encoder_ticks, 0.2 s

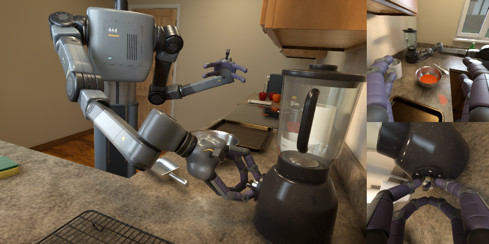R joints 48 -10 -16 32 -116 55 -109, 811 214 78, 27 82 -50, 34 -57 -75, 26, tips 22 -22 175, 22 22 175, -22 6 169, -22 -7 169. L joints -35 -5 76 131 -62 92 -157, 288 426 321, 85 -51 -13, -52 -86 2, 151, tips 22 88 176, 22 -88 176, -22 -88 176, -22 88 176. Torso joints 760. Camera 1263 -165 372, -89 37 -25, 37 93 7
2599,1929,1867,2414,730,2675,810,26,22,-22,175,22,22,175,-22,6,169,-22,-7,169,1651,1992,2910,3534,1346,3098,264,151,22,88,176,22,-88,176,-22,-88,176,-22,88,176,760

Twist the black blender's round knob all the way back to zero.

2595,1942,1822,2458,685,2663,839,11,22,3,164,22,-13,158,-22,-11,161,-22,11,161,1651,1993,2910,3533,1346,3098,264,151,22,88,176,22,-88,176,-22,-88,176,-22,88,176,760
